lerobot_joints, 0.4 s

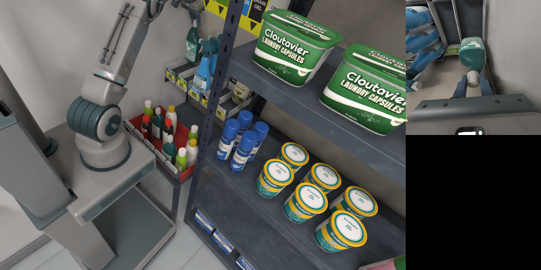R joints -17 44 8 52 -18 64 32, 752 217 569, 39 -4 -92, 9 100 -1, 27. Torso joints 598. Base. Camera -127 -469 1000, 58 34 -75, 63 -77 14
{"j1.pos": -17.1, "j2.pos": 44.4, "j3.pos": 7.5, "j4.pos": 51.9, "j5.pos": -17.7, "j6.pos": 63.8, "j7.pos": 31.8, "grip.pos": 25, "t1.pos": 598.4, "forward.pos": 0.0, "left.pos": 0.0, "turn_left.pos": 0.0}

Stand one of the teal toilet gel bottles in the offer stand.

{"j1.pos": -17.1, "j2.pos": 45.2, "j3.pos": 7.5, "j4.pos": 50.7, "j5.pos": -17.8, "j6.pos": 63.9, "j7.pos": 31.5, "grip.pos": 16, "t1.pos": 598.6, "forward.pos": 0.0, "left.pos": 0.0, "turn_left.pos": 0.0}
